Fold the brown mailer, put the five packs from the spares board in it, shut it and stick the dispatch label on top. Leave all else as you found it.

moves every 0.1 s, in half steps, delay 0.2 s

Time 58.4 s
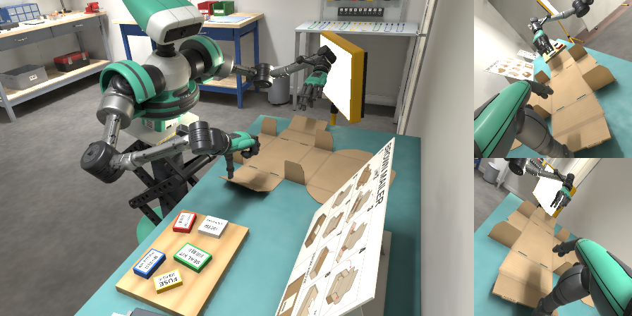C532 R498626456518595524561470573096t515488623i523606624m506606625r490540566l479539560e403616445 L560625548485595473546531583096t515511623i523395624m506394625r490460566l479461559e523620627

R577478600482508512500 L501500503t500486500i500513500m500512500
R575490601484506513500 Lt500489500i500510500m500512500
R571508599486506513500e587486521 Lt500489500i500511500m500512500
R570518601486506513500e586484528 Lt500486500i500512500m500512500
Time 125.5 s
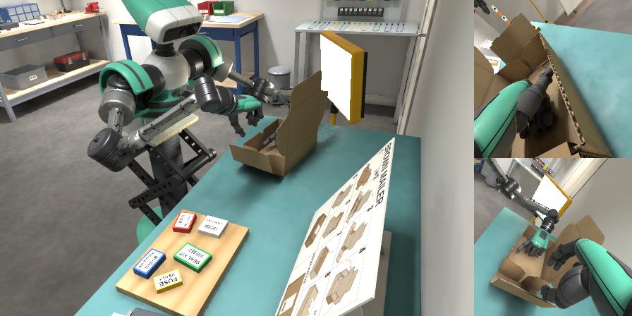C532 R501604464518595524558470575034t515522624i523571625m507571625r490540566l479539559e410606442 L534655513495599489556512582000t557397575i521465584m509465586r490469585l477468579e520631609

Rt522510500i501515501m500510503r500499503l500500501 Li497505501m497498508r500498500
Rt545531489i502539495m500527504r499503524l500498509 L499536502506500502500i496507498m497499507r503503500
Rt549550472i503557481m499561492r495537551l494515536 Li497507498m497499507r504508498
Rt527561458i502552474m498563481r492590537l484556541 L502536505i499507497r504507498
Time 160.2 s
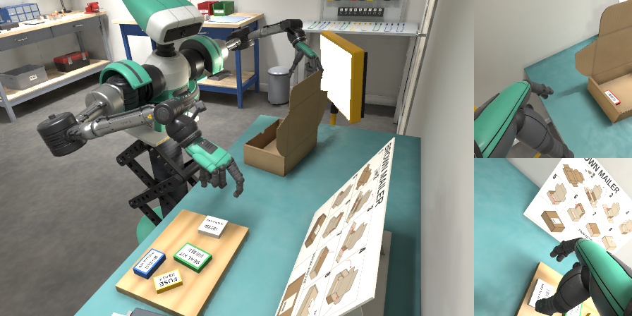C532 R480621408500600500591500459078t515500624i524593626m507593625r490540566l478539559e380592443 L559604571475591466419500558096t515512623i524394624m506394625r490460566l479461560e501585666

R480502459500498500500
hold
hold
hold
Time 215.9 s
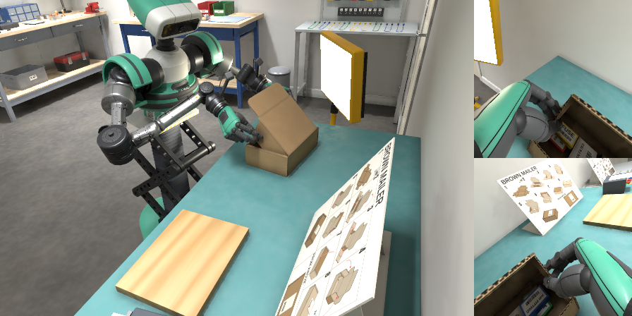C532 R509621485575566501495507400003t516538625i526558627m506553625r490543556l478542550e406614466 L542620530523566429407492463004t516464625i524442626m506447625r490457556l478458551e519630627

R503498503504496506500m500499500 Lt499491497
Rt500511497l500500501 L497500497
Ri497486496 Li498510497
Rt501508498i498490497m500499500 L497500497t500494499i498508498m500502500
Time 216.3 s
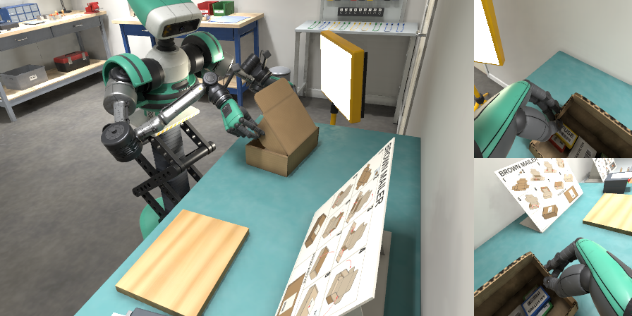C532 R510619484572569503495510401003t516538625i525558628m506554625r490543556l478542550e408613466 L542618530520569431408490463004t516464625i525442626m506447625r490457556l478458551e520629625

Rt500503499i499497499m500500499l500500499 Lt500498500i499503500m500501500
Rt500499500i499501500m500501500l500500499 L497500497t500501500i500500499m500499500
Ri499502501m500502500 Li500499499
Rt500499500i500503501m500503501 Lt500501499i500499499m500498499
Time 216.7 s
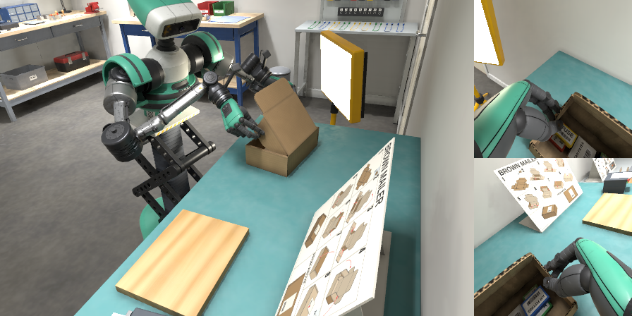C532 R510619484572569504495510401005t515536626i525558628m506554625r490543556l478542550e408612466 L542618530520569431407490464006t516465625i525441627m506446626r490457556l478458551e520629625

Rt500498499i500504500m500503500 Lt500502500i500498500m500497500
Rt500495500i500507500m500506500r500499501l501500501 Lt500506500i500495500m500492500r500501501l500501501
Rt500491499i499511497m500511500r500500503l501499503 Lt499511500i500490499m500487500r500500503
Rt500490499i500515496m500513500r500499504l501498506 Lt499508500i499490498m500489500r500501504l501502505
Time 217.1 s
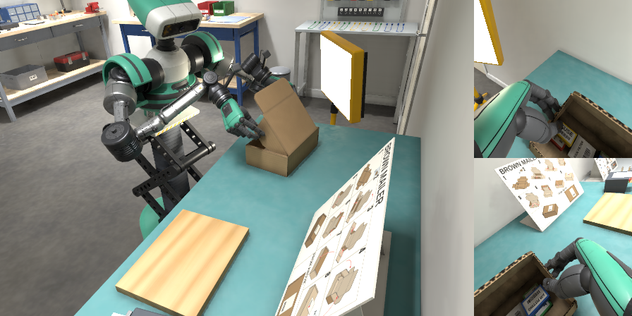C532 R510619485572569505496511401014t515532625i524563629m506559625r490542557l478541551e408613466 L542618530519569430407490464016t516469625i525436626m506440625r490458557l478459551e520629625

Ri499509495m500508500l500499504 Li499494499m500493500r500503505l501501503
Ri500501499r500497504 Li499500500r500502506l501501506
Rt500499500i500496500r500498504l500500502
Ri500496501 Lr500499503l500501504
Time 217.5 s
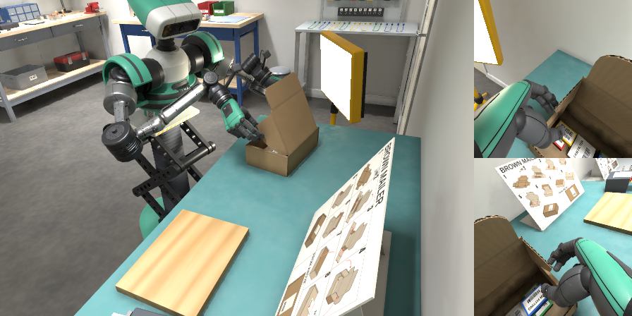C532 R510619485572570505497511401033t515524624i524574625m506569625r490541561l478540555e408613466 L542619529519569430407490465031t515475625i524428625m506431625r490460562l479460556e520629625

Rr500500502 Li500501500r500500502
Rr500500502l500500502 Li500501500
hold
R497500501499498497500 L499498502500502500500
R488498503499486493500l501499501e461492490 L493496510494514498500i500501500
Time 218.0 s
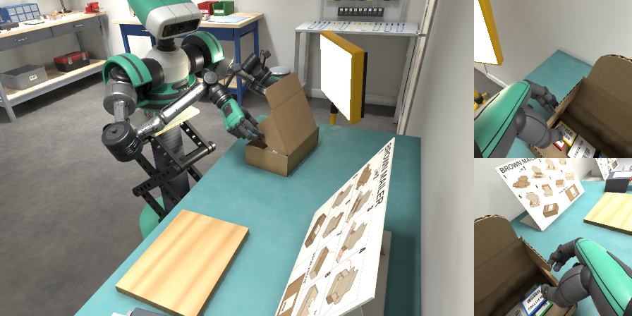C532 R510619485572570505497511401031t515524624i524570626m506569625r490540565l478540559e408613466 L542618529519569430407490465030t515476625i524430625m506431625r490460566l478461560e520629625

R478494506497472488500 L485494520488528493500e493500573
R470490509494462484500 L480492526485538489500
R466490508494460484500i500499500 L483490530487540490500
R466492494496458490500 L497492533492540494500
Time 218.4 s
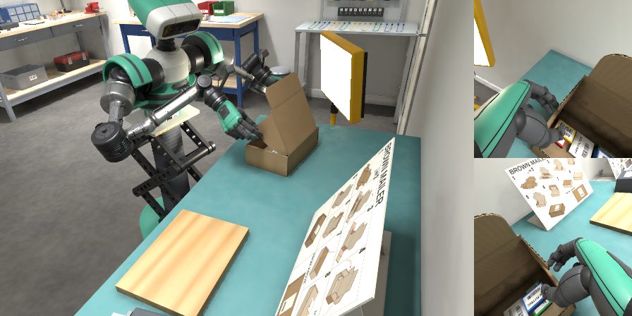C532 R506618486575563517516507402031t515524624i524571626m506569625r490540566l479539559e396611464 L539617533508564423402492484030t515476625i524430626m506431625r490460566l478461560e519629636

R465494481499458497500 L508492538496542498500i500502500
R465492470497458501500 L518492540501542498500i500501500
R467490464497460503500 L523492542503542497500
R473484456491462505500 L533486540508538492500
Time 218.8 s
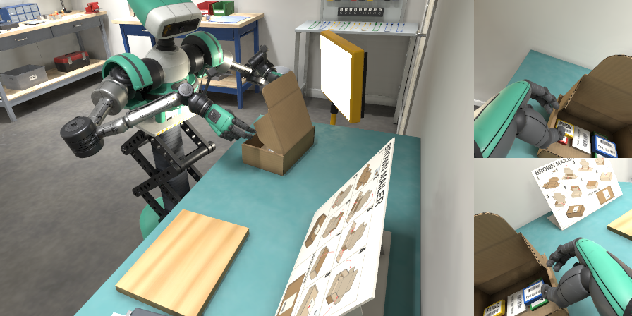C532 R499617483569562537544506410031t515524624i524569626m506569625r490540566l479539559e376604465 L540616540487562423401494512029t515476625i524431625m506431625r490460566l478461560e515623656

R480480450484464506500 L539482536510536487500
R486482455484472506500 L537484526510528487500
R490488467487480505500 L527488518508520491500
R494494484 L513492510e502484505
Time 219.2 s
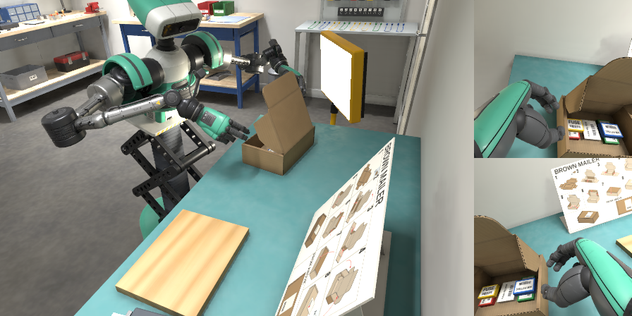C532 R495614476558567546561501421031t515524624i524569626m506569625r490540566l479539559e368598466 L545613546475568431405499533030t515476625i524431625m506431625r490460566l478461560e514614665

R496496494497496501500
L499500502
hold
hold
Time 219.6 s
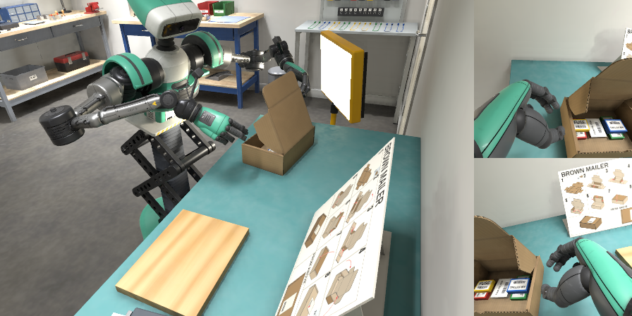C532 R494613474555569547565500424031t515524624i524569626m506569625r490540566l479539559e368597466 L547612548474569433407500537030t515476625i524431625m506431625r490460566l478461560e514612665

hold
R491490505494496508500t500502500i500496500m500498500 L515496495507514494500t500496500i500503500m500503500
R483478510488490519500t500504500i500494500m500496500 L530494491512528488500t500494500i500505500m500505500
R479470515484486523500t500504500i500494500m500496500 L540490488513536484500t500494500i500505500
R479472515483486525500t500504500i500494500m500496500 L540494488513536484500t500495500i500505500m500505500
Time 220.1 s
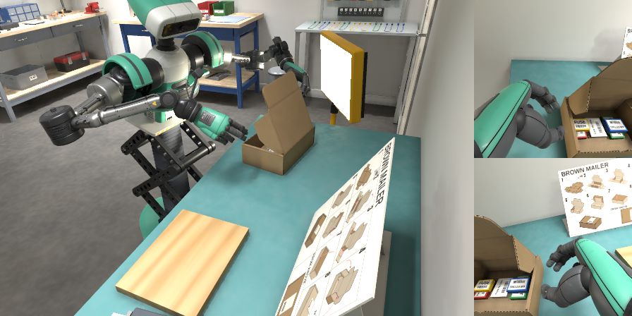C532 R492612475550574545567500426026t515526624i524566626m506568625r490540566l479539559e369597466 L550612547471573438411502545024t515473625i524434626m506433625r490460566l478461560e516613662

R477472514484486523500t500504500i500494500m500496500 L540492488514536482500t500495500i500505500m500505500
R477472514484486523500i500494499m500496500 L539492486514536482500t500495500i500506500m500505500
R483462519484488523500t499504500i500494499m500496500 L534494482514536482500t500495500i500506500m500505500
R491450522484488523500t499504500i500494500m500496500 L532498476510536481500t500495500i500506500m500505500
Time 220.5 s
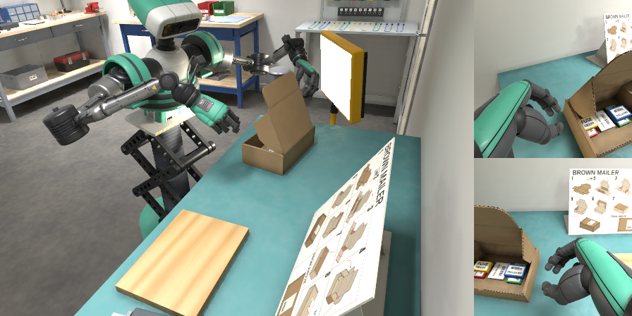C532 R488607477534585541573503432016t516530624i524559626m506563625r490540566l479539559e374596464 L556611546466581452423506564013t515467625i524439626m506439625r490460566l478461560e522614651

R497436527484490522500t500504500m500496500 L530502471507536477500t500495500i500506500m500505500
R501430529484490522500t500504500i500495500m500495500 L527504468506534476500t500495500i500506500m500505500
R502426531483492521500t500504500m500495500e583458494 L524504464506534476500t500495500m500505500
R502426531483490521500t500504500m500495500 L524506464505534478500t500493498i499504498m500503499
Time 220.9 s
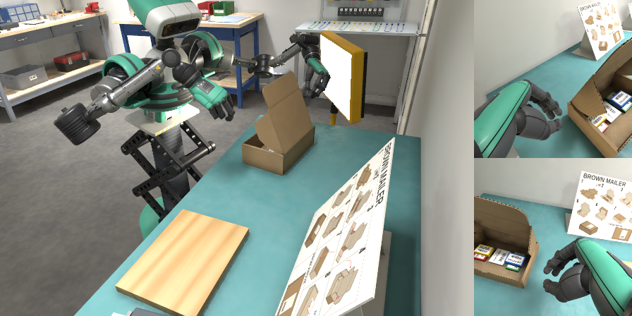C532 R485595482516594532578508438005t515535624i524552626m506557625r490540566l479539559e388593462 L563611541468589468445510583000t515460625i524447626m506445625r490460566l478461560e526613638

R502426531483490521500t500504500m500495500 L524506464505534478500t502479491i497511495m499509495r500500498l501499498
R506432531485490520500t500504500e575442512 L522506464505536478500t502477490i497511495m499510495r500500497l501499497
R528448531487494516500t500504500e560434517 L513512453503536477500t502484494i498508497m499507497r500500497l501499497
R550468530489498511500t501505498i499497499m500498499r500501500e554436521 L504520443498536480500t501494498i499504499m500502499r500500497l501500497
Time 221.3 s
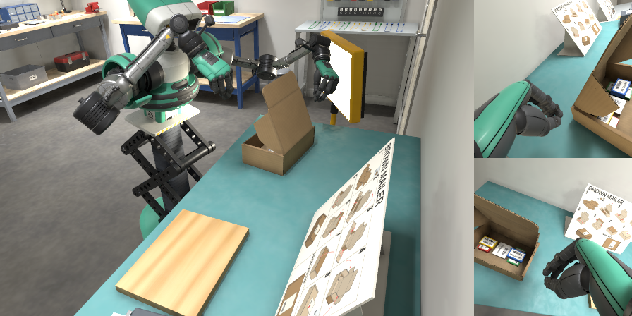C532 R485581487501598521581512442000t515540624i524550625m506551625r490540566l479539559e403582463 L568613534474594478469513594000t515455624i524450625m506449624r490460564l479460558e528609625

R566480530491500507500t502519492i497491496m499491495r500501498l500501498e556440526 L498524438495538481500t501499499i499501500m499500500r500500497l500500498
R570486530491500507500t503525488i496488494m499488493r500500497l501500497e557448530 L497528436494538482500r500500497l500500498
R571484528490500504500t502515494i498493497m500493496r500500497l501501497e557450535 L497524436494538482500i499502499r500499498
R570488530490500504500t501505499i499497499m501498499r500500497l501500497 L494528437496536483500
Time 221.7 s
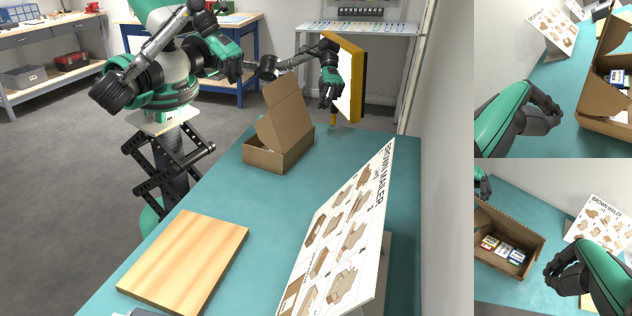C532 R497576493493599514580513442000t515544623i523549625m505549624r490540564l479539558e415570468 L569617522482597482497517598000t515457624i524449626m506448625r490460561l479460555e528606611

R571490538492500503500t500499500i500499500m501500501r500500497 L491528440496534483500i500502499
R572490550494500504500i500499500r500500497l500500498 L486526442496528483500m501501499r500499500
R573494570t500501499m500499500r499501498 L473532450495520487500
R573498585l499501499 L465532455495514491500r499500501l500500501
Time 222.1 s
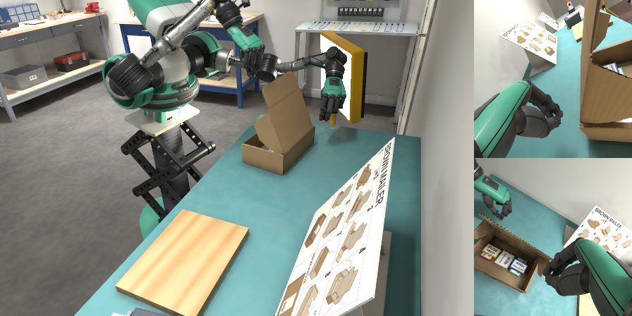C532 R509574499490599508580513442000t515542624i524550625m506550625r491540561l479539555e429563477 L568622511487598483520519596000t515457624i524449626m505448625r490459560l479460554e525601597

R574500597m500500499r499501500l500501500e563470572 L461534460494510493500
R572502591e552464576 L462532462494508493500
R557516561i499498499e536480554 L466530477496506494500
R539532525m500499500r500500501l500500501 L475524492
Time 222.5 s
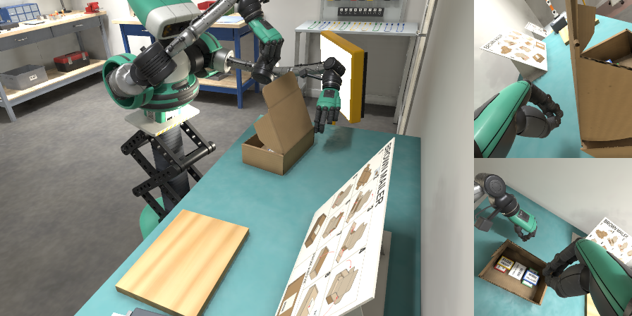C532 R525574517489599507580513441000t515542623i524550626m506550625r490541560l479541554e442557491 L561630501492598481531521593000t515457624i524449626m506448625r490459561l478460555e522605593

R522532500 L484516502
R511524494 L487510505
R504514495 L488502508
R502508496 L490498509
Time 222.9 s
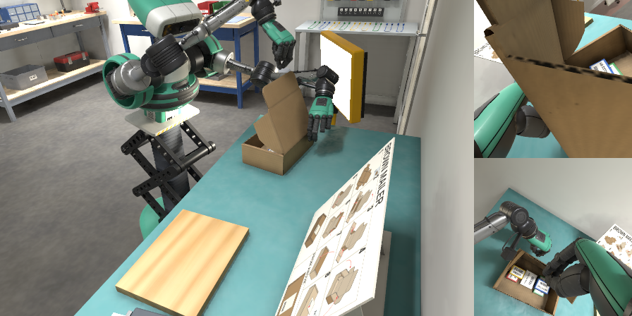C532 R531579520490599507580513441000t515542623i524550625m506550625r490541561l478541555e445559494 L557634500493598481533521592000t515457624i524449626m506448625r490459561l478460555e522610595

R501504498
L497498503
Lt501496499
R500500500 Lt500496499i499503499
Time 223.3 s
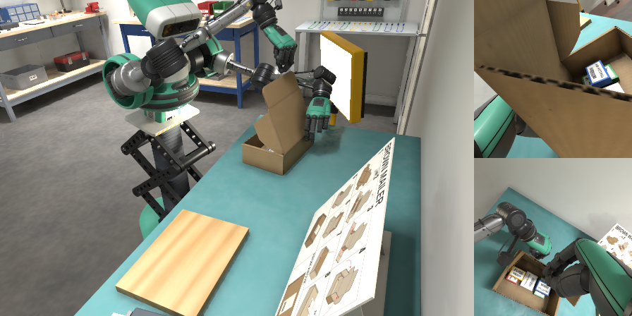C532 R532581520490599507580512441000t515542623i524550625m506550625r490541561l478541555e445560494 L556634501493598480532521592000t515457624i524449626m506448625r490459561l478460555e522611597

Rm500499499
Lt501496499
Li499502499
R500504500t500503500
R500512500499500497500 Lt500496499i499503499
R497518501497500497500 Li499503499
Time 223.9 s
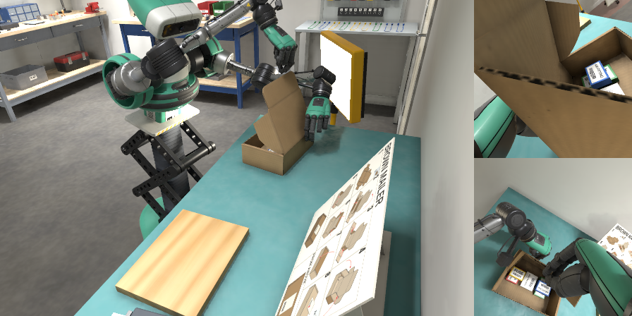C532 R532581520490599507580512441000t515542623i524550625m506550625r490541561l478541555e445560494 L556634501493598480532521592000t515457624i524449625m506448625r490459561l478460555e522611597

R494520504496500494500 Lt501497499
R491522507494500493500
R491524507494500493500m500501501
R491526507494500493500t500503498
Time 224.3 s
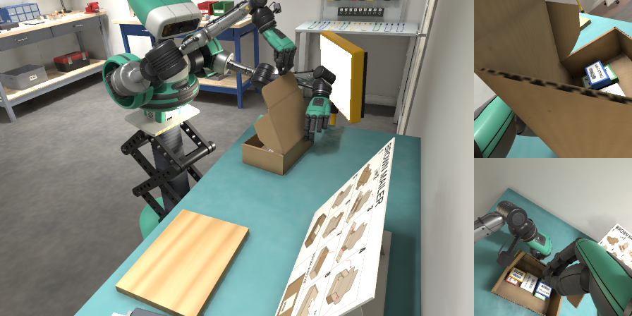C532 R531584521494600504580507441000t515541624i524550625m506547623r490541561l478541555e444561491 L555633502493598480533521592000t515457624i524449625m506448625r490459561l478460555e522611597

R491530507494500493500
R491532507494500493500m500503502
R493534506494500493500t500504499
R493534506494500493500t501504499
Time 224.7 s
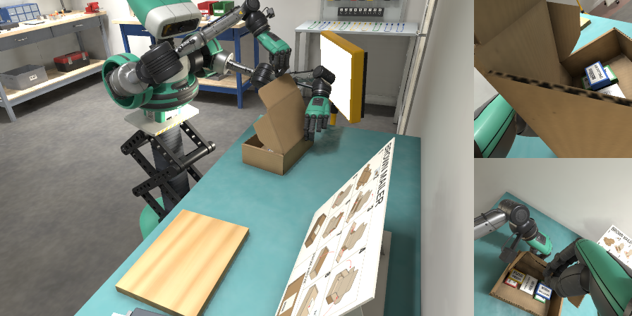C532 R528586523501600499581499441000t515540624i523548625m505545622r490541561l478541555e442562488 L555633502493598480533521592000t515457624i524449625m506448625r490459561l478460555e522611597

R491534507495500491500
R487532510495500491500m500505502
R484530513495500491500m500505502e489502489 Li500502500
R481530514494500493500t500503499 Lt500497499
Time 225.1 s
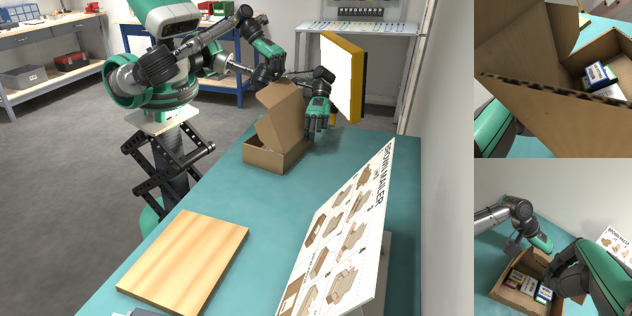C532 R526591524506600495580492441000t515540624i524549625m505545623r490541561l478541555e440564485 L555633501493598480532521592000t515457624i524449625m506448625r490459561l478460555e522611597

R480530516493500491500
R481528514494500493500
R484522513496500494500t501502499 Li499502499
R491514507 Li499502499
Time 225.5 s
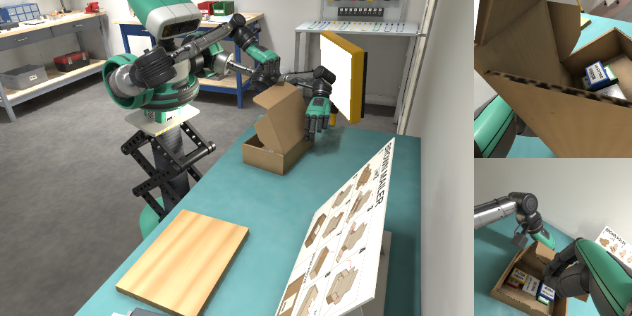C532 R523596526513599491580484442000t515541624i524550625m505550624r490541561l478541555e438564483 L556633501493598480532521592000t515457624i525449626m506448625r490459561l478460555e522611597

hold
Rm500499500
hold
hold
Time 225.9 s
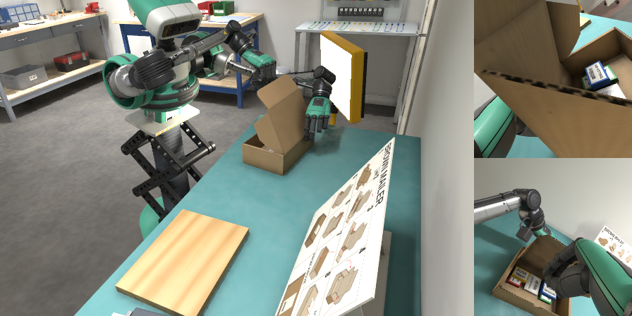C532 R521598528515598490579482442000t515541623i524550625m505549624r490541561l478541555e438565483 L556634501493598480533521592000t515457624i524449626m506448625r490459561l478460555e522612597

R499462502502500505500m501499500
R500428500507500509500
R512416492514498519500 Lt501496499
R526434480521496528500t501503499 Lt500496499i499503499
R534448475523496533500
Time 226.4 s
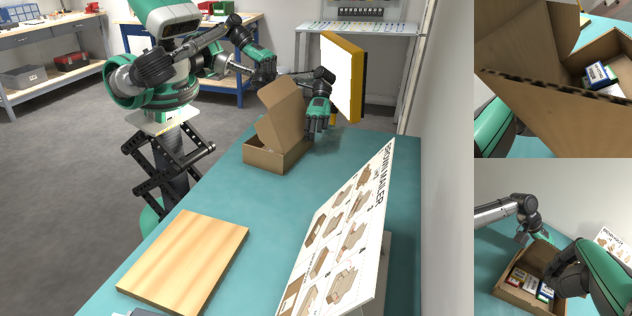C532 R522587527508599494580490442000t516541623i524550625m506549625r490541561l478541555e439561485 L556633501493598480533521592000t515457624i524449626m506448625r490459561l478460555e522611597

R534462475522498531500
R528490479515498521500e521496528
R522516483509500510500
R513524490503500503500
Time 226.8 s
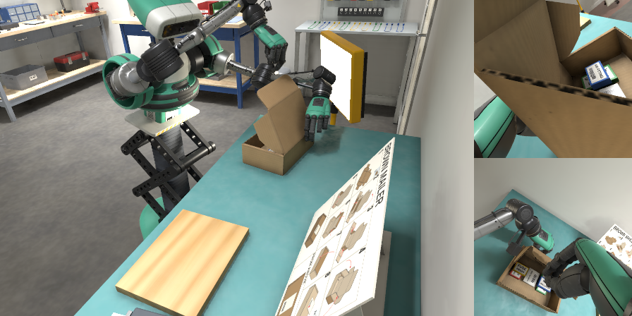C532 R528580523487599508581515444000t516541623i524550625m506549625r490541561l478541555e444559493 L556634501493598480533521592000t515456624i524449626m506448625r490459561l478460555e522611597

R507516494
hold
hold
hold
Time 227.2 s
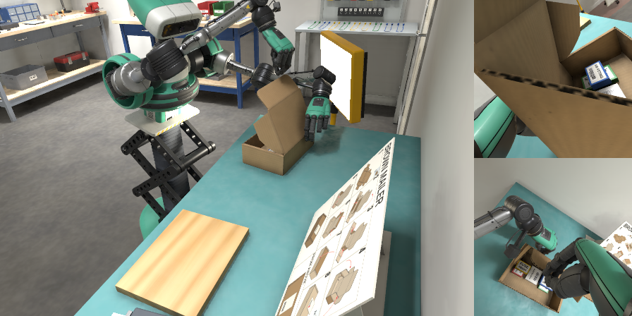C532 R529583522485598510581518444000t516541623i524550625m506549625r490541561l478541555e445561493 L556634501493598480533521592000t515457624i524449626m506448625r490459561l478460555e522611597

R497506501
R497512503499500497500 Lt501497499i499502499
R494514504497500497500
R493512506497500497500
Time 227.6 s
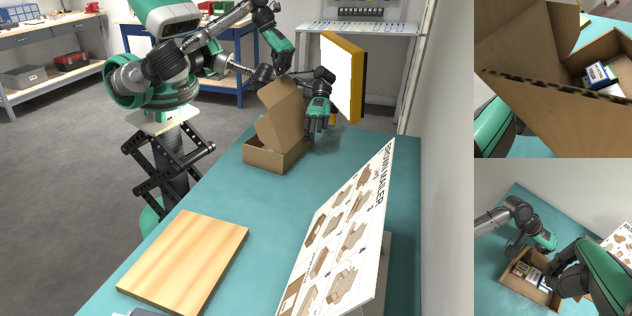C532 R529584522486599510581517444000t516541623i524550625m506549625r490541561l478541555e445562492 L556634501493598480533521592000t515457624i524449626m506448625r490459561l478460555e522611597

R491512505497500497500
R491514505498500495500
R491516505498500495500
R491516507496500494500
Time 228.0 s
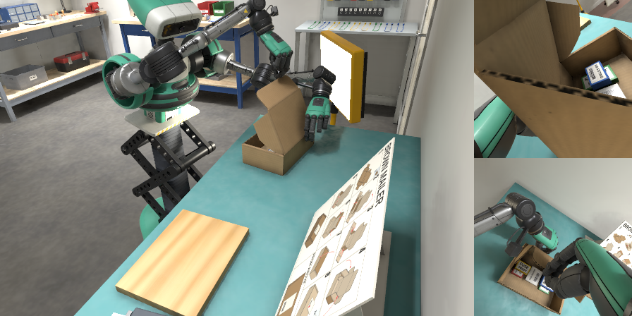C532 R528586523489599508581514444000t516541623i524549625m506549625r490541561l478541555e444562490 L556633501493598480533521592000t515457624i524449626m506448625r490459561l478460555e522611597

R491518507496500494500
R490518509494500493500
R490520509494500493500
R488520508494500493500
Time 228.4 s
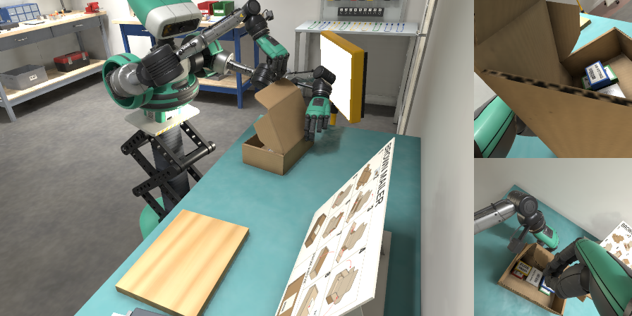C532 R526590524494600504582508443000t516541623i524549625m506548624r490541561l478541555e442564487 L556634501493598480533521592000t515457624i524449626m506448625r490459561l478460555e522611597

R488524508495500491500
R487526510493500491500e488500488
R487528510493500491500
R487528510493500491500
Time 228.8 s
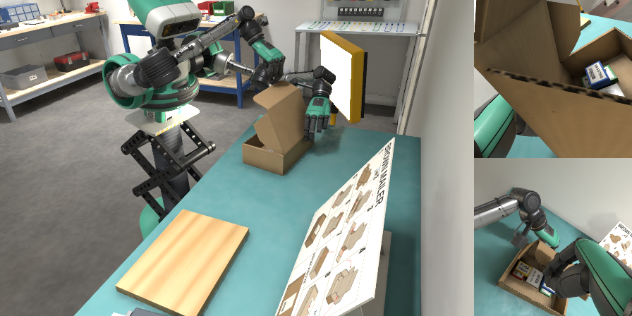C532 R524593526499600501582501443000t516541623i524550625m506548624r490541561l478541555e440565485 L556634501493598480533521592000t515457624i524449626m506448625r490459561l478460555e522611597

R488526508493500491500
R491520507494500493500
R493512506497500497500
hold
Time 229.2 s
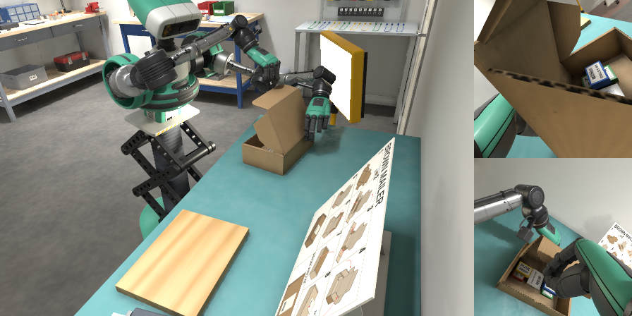C532 R522598527506600495582492443000t516541623i524550625m506549625r490541561l478541555e438565483 L556634501493598480533521592000t515457624i524449626m506448625r490459561l478460555e522611597

hold
R500500500
hold
R493500497t501503500 L502498501
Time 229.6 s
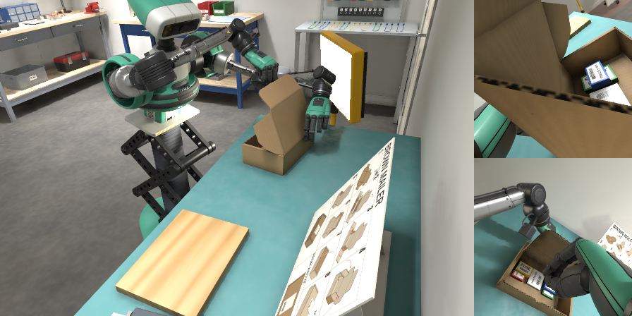C532 R522599527507600495582491443000t516541623i524550625m506549625r490541561l478541555e438566483 L556634501493598480533521592000t515457624i524449626m506448625r490459561l478460555e522611597

R459500478501500503500t500498501i500504501m500505501r500500501l501499501 L512492497500498500500t500503500i500497501m500497501r500500501l501500501
R424500455505500504500t500488501i502513501m500515501r500500502l500500502 L523482497500494500500t500514501i502487501m500488501r500501503l501501502
R406502430513500501500t500482500i501515500m500517500r500501504l500500502e399522427 L535470510501492503500t500521500i501481500m500483500r501502504l500501504
R406506415521500496500t500484500i500518500m500517500l500500502e375534426 L541462531505490504500t500518500i500484500m500485500
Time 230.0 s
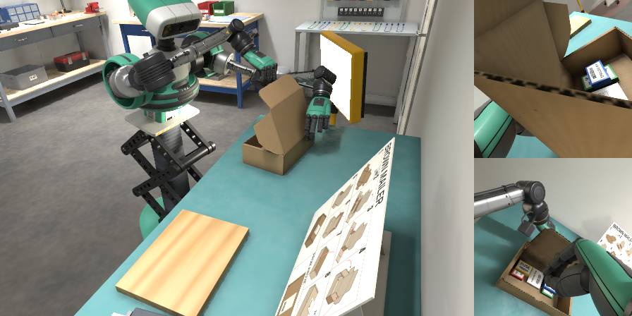C532 R517599525506600495582492443000t516540624i524552626m506552625r490541561l478540556e432567478 L557633501493598480532521593000t515458624i524447626m506446625r490459561l479460556e522609596

R411508408527498492500i499511500r500500502 L548456546506488507500t500510500i499491499r500500502l500500502
R420510407528500490500i499506500r500499501l500500501 L548456555505484509500i499497499
R438514415528506486500t499499500r500499501 L536462563503478512500r500499501
R456516425525512482500l501500501 L520466567505470515500
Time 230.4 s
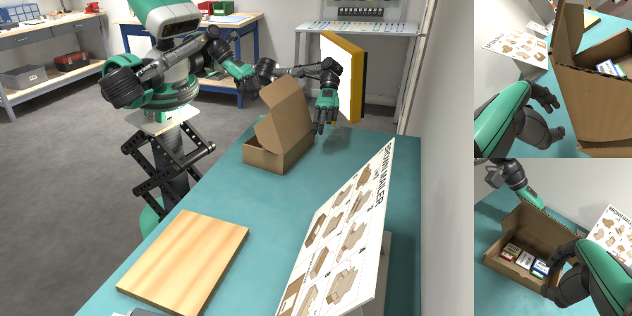C532 R497601507511599513582498443034t516522624i524571626m506571625r490541565l478540558e405576464 L567624509490598482522519596033t515478625i524429625m506429625r490460565l478461559e525603598

R469518435526516480500 L508472569504464517500e518524581
R474516437524518480500r500500501l501499501 L505472570504462517500
R476518438524518480500 L503474571504462517500
R476520440522518479500 L502474568503462519500
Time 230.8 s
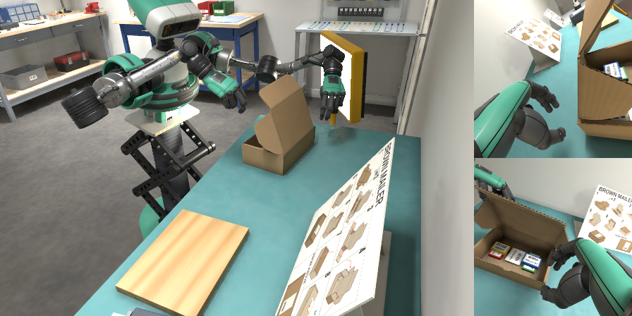C532 R491604495524593527577499436035t515522624i524571626m506571625r490540566l479540559e384584462 L569619521485597482501518598034t515478625i524429625m506429625r490460566l479461559e528607613

R478518445522518479500 L498476562503464519500
R483516454519518482500 L496478557500464520500
R492512468515516485500 L486488544496464520500
R501510483509514489500 L480496533491464520500
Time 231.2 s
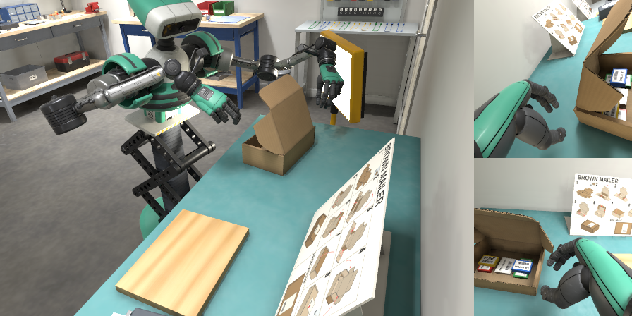C532 R487607484541584536568499426035t515522624i524571626m506571625r490540566l479539559e368588466 L569614533479595479474515595034t515478625i524429625m506429625r490460566l479461559e528610627

R506508492507512490500 L474500526491464520500
R507506494507512490500 L474500526491464520500
R505508493507512490500 L472498525490464519500
R506506492507512490500 L472500525490466519500e482504564
